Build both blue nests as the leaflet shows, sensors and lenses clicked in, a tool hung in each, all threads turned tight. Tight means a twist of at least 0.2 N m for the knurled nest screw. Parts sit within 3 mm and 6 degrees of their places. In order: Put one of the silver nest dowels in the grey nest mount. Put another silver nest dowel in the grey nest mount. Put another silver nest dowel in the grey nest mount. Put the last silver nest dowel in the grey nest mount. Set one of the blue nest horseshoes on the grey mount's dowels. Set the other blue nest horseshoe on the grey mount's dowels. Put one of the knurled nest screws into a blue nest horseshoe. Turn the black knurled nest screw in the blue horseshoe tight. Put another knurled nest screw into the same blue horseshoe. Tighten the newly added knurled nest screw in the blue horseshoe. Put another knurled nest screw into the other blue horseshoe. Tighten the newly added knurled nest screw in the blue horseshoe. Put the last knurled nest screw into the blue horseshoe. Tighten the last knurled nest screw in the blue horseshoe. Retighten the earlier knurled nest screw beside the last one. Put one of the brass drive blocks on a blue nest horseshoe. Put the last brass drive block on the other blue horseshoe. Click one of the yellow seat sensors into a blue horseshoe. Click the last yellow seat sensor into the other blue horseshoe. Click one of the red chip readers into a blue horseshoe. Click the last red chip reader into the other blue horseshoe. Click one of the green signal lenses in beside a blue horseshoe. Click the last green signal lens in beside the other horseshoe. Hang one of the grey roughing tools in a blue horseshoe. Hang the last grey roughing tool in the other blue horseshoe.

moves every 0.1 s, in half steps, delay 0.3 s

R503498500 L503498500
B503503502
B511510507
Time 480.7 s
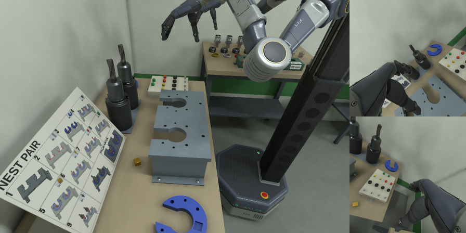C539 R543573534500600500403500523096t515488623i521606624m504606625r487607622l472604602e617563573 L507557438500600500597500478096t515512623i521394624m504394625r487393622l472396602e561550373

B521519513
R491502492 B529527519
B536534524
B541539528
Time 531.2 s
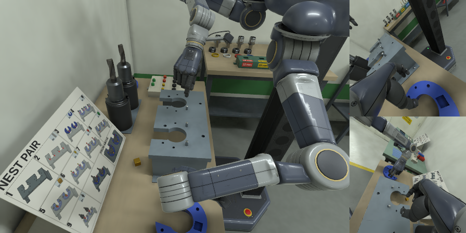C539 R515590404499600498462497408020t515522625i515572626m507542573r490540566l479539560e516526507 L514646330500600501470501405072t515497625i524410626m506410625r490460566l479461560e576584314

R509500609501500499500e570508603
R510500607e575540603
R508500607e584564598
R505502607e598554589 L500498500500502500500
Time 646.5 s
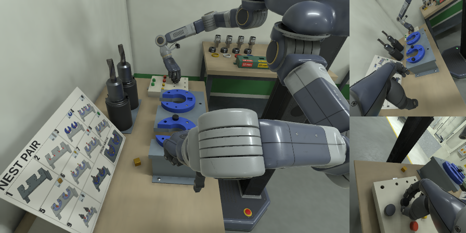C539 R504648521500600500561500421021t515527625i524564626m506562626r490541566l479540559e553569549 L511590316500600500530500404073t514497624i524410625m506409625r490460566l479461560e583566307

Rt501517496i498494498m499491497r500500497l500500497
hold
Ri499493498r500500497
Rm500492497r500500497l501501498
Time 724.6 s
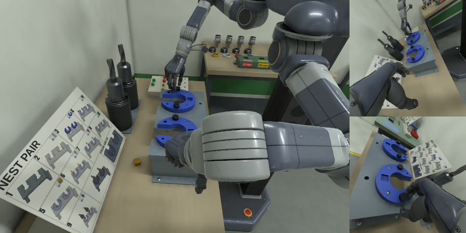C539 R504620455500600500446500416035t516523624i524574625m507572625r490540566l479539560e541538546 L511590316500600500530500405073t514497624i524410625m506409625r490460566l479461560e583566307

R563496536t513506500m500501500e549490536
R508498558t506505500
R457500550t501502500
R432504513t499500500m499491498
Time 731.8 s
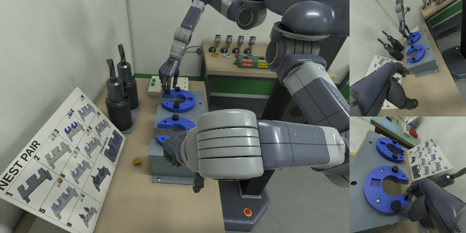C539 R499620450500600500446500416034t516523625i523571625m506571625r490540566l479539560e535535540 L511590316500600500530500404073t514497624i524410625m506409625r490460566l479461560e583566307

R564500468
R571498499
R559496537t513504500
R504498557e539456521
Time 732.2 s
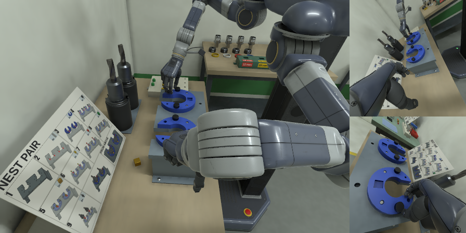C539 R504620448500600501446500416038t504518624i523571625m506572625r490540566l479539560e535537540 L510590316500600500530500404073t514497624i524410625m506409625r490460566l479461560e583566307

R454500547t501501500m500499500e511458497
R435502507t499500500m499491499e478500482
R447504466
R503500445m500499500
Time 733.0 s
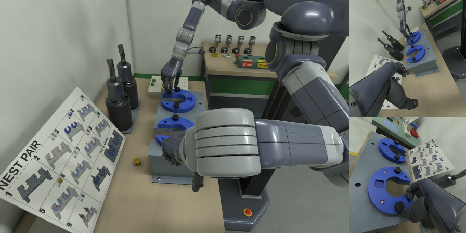C539 R504621448500600501446501416039t504517623i523571625m506571625r490540566l479539560e535538540 L510590316500600500529500404073t514497624i524410625m506409625r490460566l479461560e583566307

R451502548t501501500e511458500
R432504507m499491498e479500485
R447504466
R503498445t499500500m500499500
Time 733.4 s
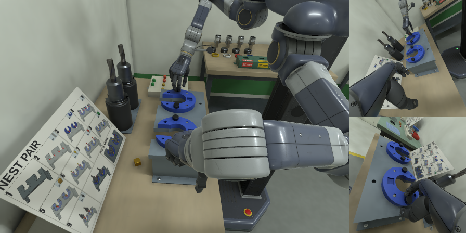C539 R509620454500600499447499415039t516522624i524574626m507579627r490540566l479539560e541535545 L511589316500600500530500405073t514497624i524410625m506409625r490460566l479461560e583566307

R553496457
R571496499
R561496537t513506501
R502498558e539456521
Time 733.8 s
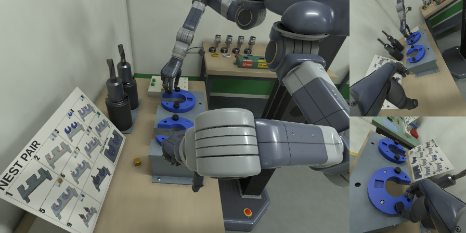C539 R502620449500600501446501416037t507520624i523571625m506571625r490540566l479539560e535537540 L510590316500600500529500404073t514497624i524410625m506409625r490460566l479461560e583566307

R451500548t501501500
R432504507m499491498
R447504466
R505498443m500499500
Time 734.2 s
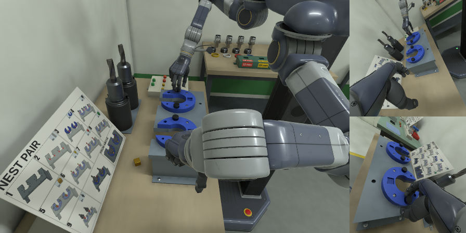C539 R507620455500600499447499415039t516523625i525577626m507575626r490540566l479539560e541532544 L511590316500600500530500405073t514497624i524410625m506409625r490460566l479461560e583566307

R554498455m500501500e480528486
R571496499m500501500e519514518
R561494537t514505501e549492539
R504498557t508505500
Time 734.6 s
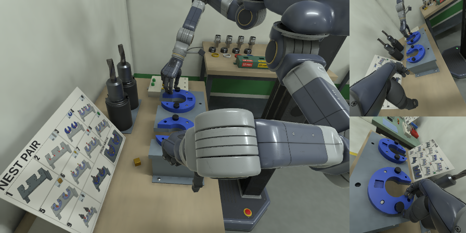C539 R502621449500600501446500416036t506520624i523571625m506571625r490540566l479539560e534534539 L510590316500600500529500404073t514497624i524410625m506409625r490460566l479461560e583566307

R451500548t502501500e514464503
R434502508t499500500m499491498
R447502466
R503500445m500499500
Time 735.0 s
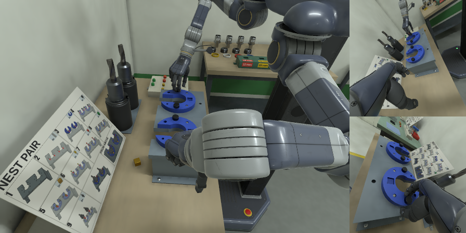C539 R509620454500600499447499415039t516523625i524574626m507579627r490540566l479539560e541533544 L512589316500600500530500405073t514497624i524410625m506409625r490460566l479461560e583566307

R554498455
R571496499
R563496538t514502501e549490539
R508496555t512504500e539458521
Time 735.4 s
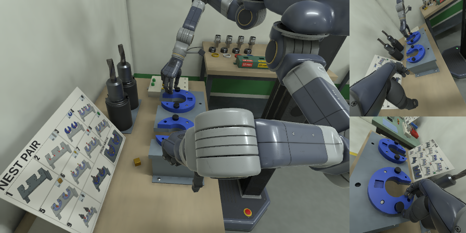C539 R504620448499600501446500416035t501521623i523571625m506571625r490540566l479539560e534536539 L510590316500600500529500404073t514497624i524410625m506409625r490460566l479461560e583566308

R457500547t503501500e517466505
R459504513t500500501m499491498e493502493
R487504479t498500500m499493498e477522489
R505500474i499495499m500499500e479518488
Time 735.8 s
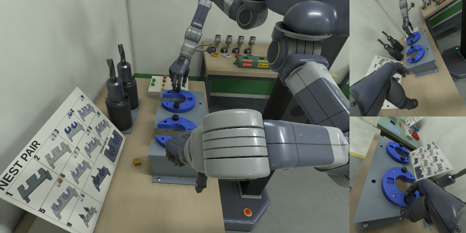C539 R508620455500600499447499415039t517523624i525576626m507576626r490540566l479539560e541532544 L512589315500600500530501405073t514497624i524410625m506409625r490460566l479461560e583566307

Ri500499500
hold
Rm500501500
hold
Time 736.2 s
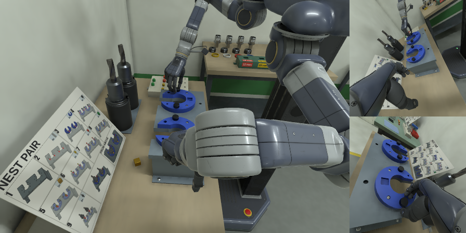C539 R506620452500600500446500416033t515523624i523570625m506570625r490540566l479539560e538535542 L510590316500600500529500404073t514497624i524410625m506409625r490460566l479461560e583566307

hold
R504500501t500504500i500495500m500495500
R510500498
Rt500504500i500494500m500495500
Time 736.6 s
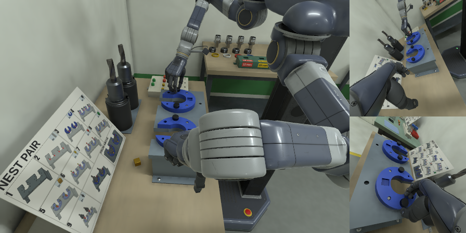C539 R506620452500600500446500416034t515523624i523571626m506571625r490540566l479539560e538535542 L510590316500600500530500404073t514497624i524410625m506409625r490460566l479461560e583566307

Rt500504500i500494500m500495500
Rt500504500i500494500m500495500
Rt500499500i500494500m500495500
Rt500501500i500499500m500499500
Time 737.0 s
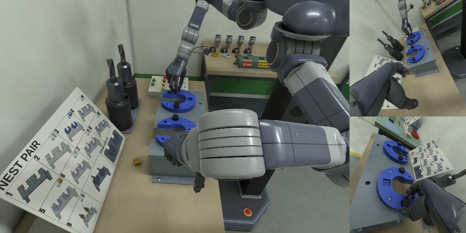C539 R507620451500600500446500416025t515526624i523565626m506566625r490540566l479539560e538535543 L511590316500600500530500404073t514497624i524410625m506409625r490460566l479461560e583566307

Rt502516495i499493497m499494497r500500498l500501499
R503500503500504500500t503531489i498487495m499488494r500500497l500500497
R503500503500510500500t505539482i497482492m499483491l501500497
R501498501500516500500t505537483r500500497l501500497
R501498501500520500500t506537483i497481492m499482491r500500497l501501497
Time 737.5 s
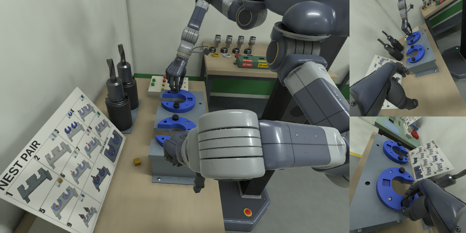C539 R507620451500600500446500416020t515527624i524561626m506563625r490540566l479539559e538535543 L510590316500600500530500404073t514497624i524410625m506409625r490460566l479461560e583566307

R501498501501520501500
R500498500501520501500m499481491r500500497l500500498
R499498501500518500500t509537483i495485494l500500498
R500498503499514501500r500501497l500500498
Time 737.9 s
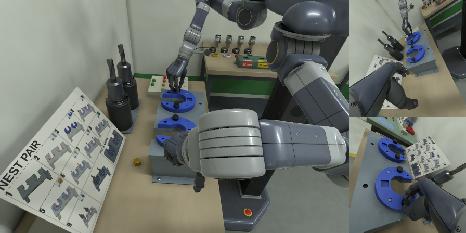C539 R507620451500600500436500423016t512530624i525558625m506563625r490540561l479540555e539543544 L511590316500600500530500404073t514497624i524410625m506409625r490460566l479461560e583566307

hold
hold
Rt511538483i495484493r499501498l500501499
hold
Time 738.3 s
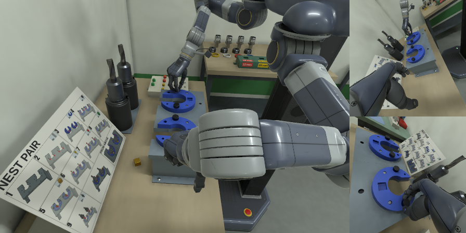C539 R507620451500600500428500431016t511530624i525558625m506563625r490540559l479540553e539547545 L511590316500600500530500404073t514497624i524410625m506409625r490460566l479461560e583566307

hold
R497498503500504500500
R499498504500508500500t512538482m500480490r500502499l500501499
R499498504501510501500
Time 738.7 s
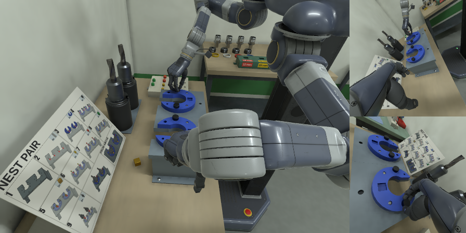C539 R507620451500600499427499431017t511529624i523558625m505563625r490542556l478541552e539548545 L511590316500600500530500404073t514497624i524410625m506409625r490460566l479461560e583566307

R499498504501512501500
R500498503500514500500
R500498503500514500500
R500498503500514500500e493508493
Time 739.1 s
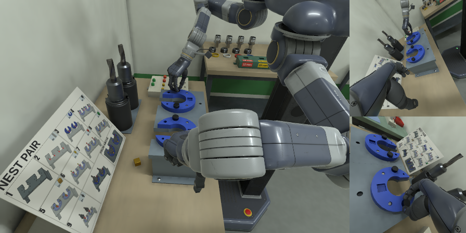C539 R507620451500600500424500435017t513529624i523559625m508563625r490543556l478542551e539550544 L510590316500600500530500404073t514497624i524410625m506409625r490460566l479461560e583566307

R500498503500514500500
R501498504500514500500
R501498504500514500500t512538482
R501498504501514501500
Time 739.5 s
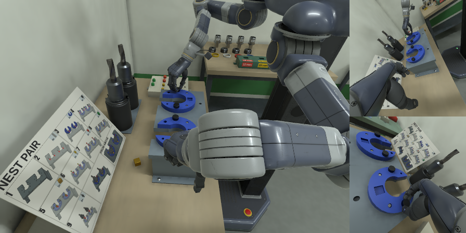C539 R507620451500600499418500443017t512529624i523559625m509563625r490543555l478542551e538553544 L511590316500600500530500404073t514497624i524410625m506409625r490460566l479461560e583566307

R501498504501514501500
R501498504500516500500t513538482m496479489
R501498504500516500500
R500498506501514499500
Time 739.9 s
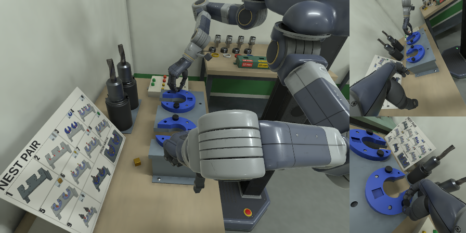C539 R507620451499600500412499452017t512529624i523559625m509563625r490543555l478542551e537556542 L510590316500600500530500404073t514497624i524410625m506409625r490460566l479461560e583566307

R500498506501514499500t513537482m504482491
R500498506501516501500
R501498504501516501500e486506486
R501500501500514500500
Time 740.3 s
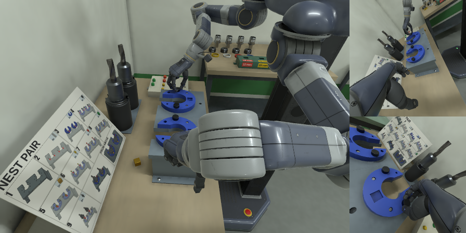C539 R507620451500600499408500461015t513530624i523559625m500560624r490543555l478542551e536559540 L511590316500600500530500404073t514497624i524410625m506409625r490460566l479461560e583566307

R503500500500514500500t510538482i497480491
R503500500500514500500
R504500499500514500500
R504500499499514499500
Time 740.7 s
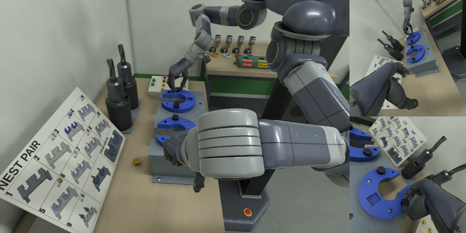C539 R507620452499600500404499471017t515529624i523561626m508562625r490543555l478542551e534561538 L510590316500600500530500404073t514497624i524410625m506409625r490460566l479461560e583566307

R504500499499514499500
R504500499500514500500
R504500499500512500500
R504500499500510500500t513538481m497480490
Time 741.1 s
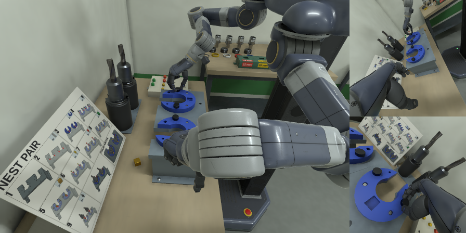C539 R507620452500600500402500481017t514530624i526560625m508562625r490543555l478542551e532564536 L510590316500600500530500404073t514497624i524410625m506409625r490460566l479461560e583566307

R504500499500508500500e490500490
hold
R503498500500502497500
Rt515538481i494480491
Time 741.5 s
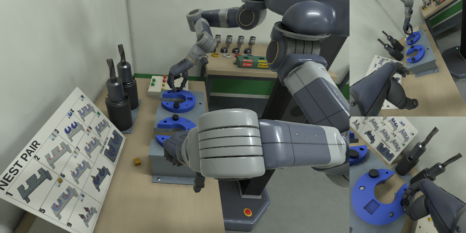C539 R507620452499600500401499489016t513530624i526559625m508563625r490543555l478542551e531565534 L511590316500600500530500404073t514497624i524410625m506409625r490460566l479461560e583566307

hold
Rt513529489i495485494m499485493
Rt505510497i498495498m500495498
Rt500499500i500501500m500501500
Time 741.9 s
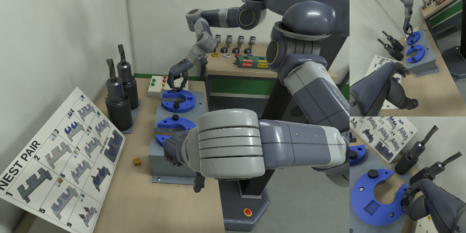C539 R507620452500600500400500490017t512530624i526560625m507563625r490543555l478542551e530565533 L510590316500600500530500404073t514497624i524410625m506409625r490460566l479461560e583566307

R503500500t500498500i501502500m500502500
Rt501497500i501503500m500503500
Rt501497500i500504500m500504500
Rt502490500i499513500m500512500r500498504l500499504
Rt502490500i499513500m500512500l500499503
Rt502493500i498510500m500507500r500498507l501498506
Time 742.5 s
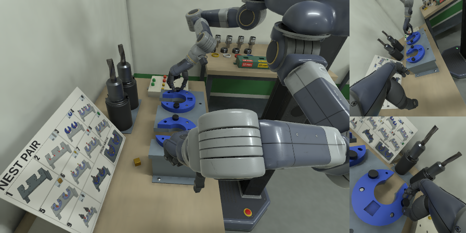C539 R507620451500600500400500491023t512527624i527562625m507566625r490543555l478542551e530565533 L511590316500600500530500404073t514497624i524410625m506409625r490460566l479461560e583566307

Ri498504500l500500503
Rr500500502l500500503
Rr500500502l500500502
Rr500500502
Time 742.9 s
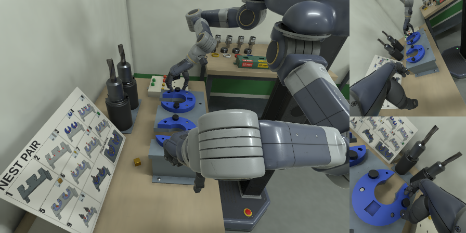C539 R507620451500600500400500491044t514517624i525576625m507577625r490541561l478540555e530565533 L511590316500600500530500404073t514497624i524410625m506409625r490460566l479461560e583566307

hold
Rr500500502l501500501
hold
Rr500499501
Rl500499501
hold
R504498501
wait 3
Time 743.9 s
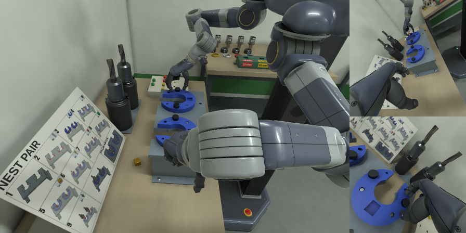C539 R507620451500600500400500491045t515517624i524576625m507577625r490540566l478539559e530565533 L511590316500600500530500404073t514497624i524410625m506409625r490460566l479461560e583566307

Rt500505500i500495500m500495500
R500500503
Ri500495500m500495500
Rt500503500i500495500m500495500
Rt500503500i500495500m500495500
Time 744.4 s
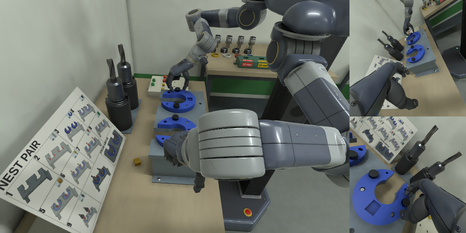C539 R507620451500600500400500491040t515519624i524574625m507574625r490540566l478539560e530565533 L511590316500600500530500404073t514497624i524410625m506409625r490460566l479461560e583566307

Ri500495500m500495500
Rt500503500i500495500m500495500
Rt500503500i500495500m500495500
R503500503499504501500t500504500i500495500m500495500
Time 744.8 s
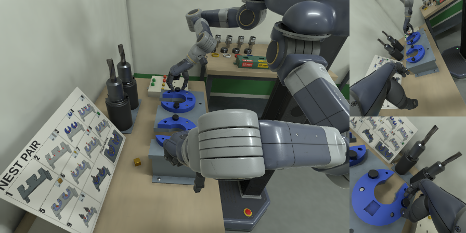C539 R507620451500600500400500491029t515523624i524567625m507567625r490540566l478539560e530565533 L511590316500600500530500404073t514497624i524410625m506409625r490460566l479461560e583566307

R503500503499510501500i500495500m500500499
R504500501500516500500t500504500i500499499m500501499
R504500501501520499500t500499500i499498499m500498499
R503500503500520500500t501513496i498492497m499490497r500501499l501500499
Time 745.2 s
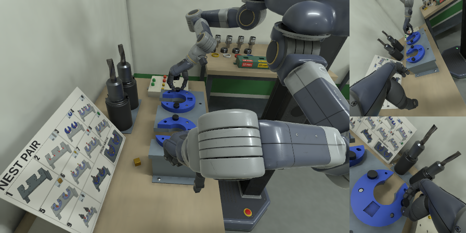C539 R507620452500600500400500494022t515527624i524562626m507564626r490540566l478539560e530566532 L510590316500600500530500404073t514497624i524410625m506409625r490460566l479461560e583566307

R501500501500520500500t503527490i497484495m499484494r500500497l501500497
R503500503500516500500t505536484i496479492m499480491
R503498503500512500500r500500497l501500497e491502486
Rt506535484m498480491r500500497l501501497
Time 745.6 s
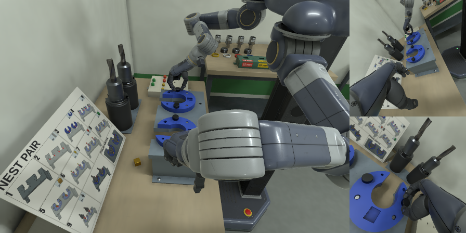C539 R507620451500600500400500509018t514529623i524561625m506563625r490540565l479539558e527569528 L510590316500600500530500404073t514497624i524410625m506409625r490460566l479461560e583566307

hold
Rt507535484r500500497l500500498
Rr500500497l500500498
R503500508500502500500
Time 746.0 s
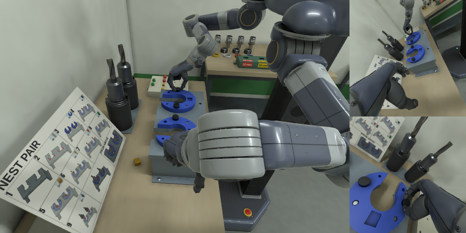C539 R507620451500600500401500514017t512530623i523560625m504563625r490540561l479540555e526570526 L510590316500600500530500404073t514497624i524410625m506409625r490460566l479461560e583566307

R503500508500506500500
R504500507501508501500r500501498l500501499
R503500506503510500500
R503500506501514499500
